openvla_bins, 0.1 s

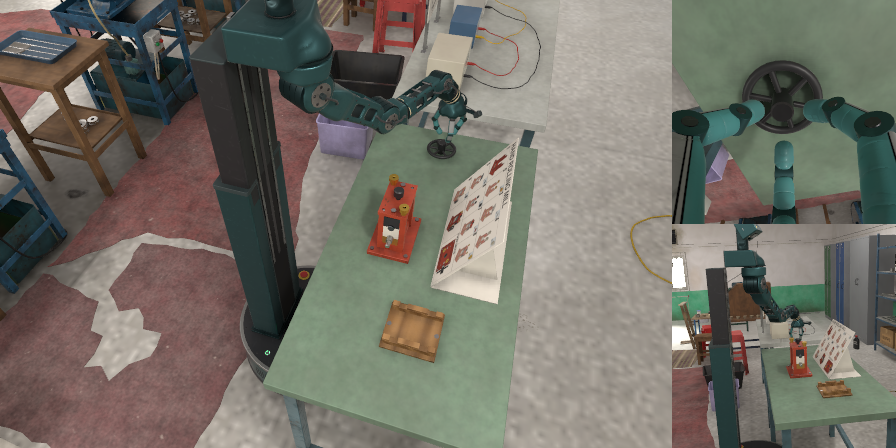R 397 -322 1790, 2 66 75, -90 33 -27, 40, tips 0 -28 152, 24 14 152, -25 14 152. Base. Camera 1233, -2 -66 -75

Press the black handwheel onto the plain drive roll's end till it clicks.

128 128 128 128 128 128 69 128 128 128 128 128 128 128 128 128 128 128 128
